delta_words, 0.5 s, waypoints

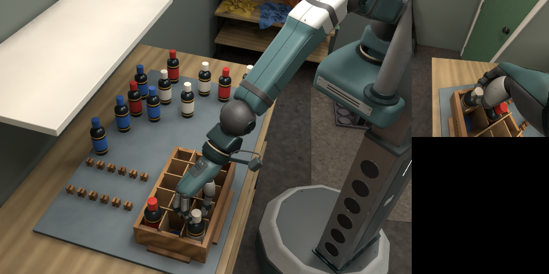R 8 744 535, 7 98 -18, -89 -2 -46, 17, tips 15 31 125, 22 63 126, 4 63 125. Base. Camera 1690, 3 69 73, 100 -4 0

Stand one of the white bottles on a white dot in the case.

R right 0 tipaway 0 open 15t500492500i500507500m500507500 B500500500
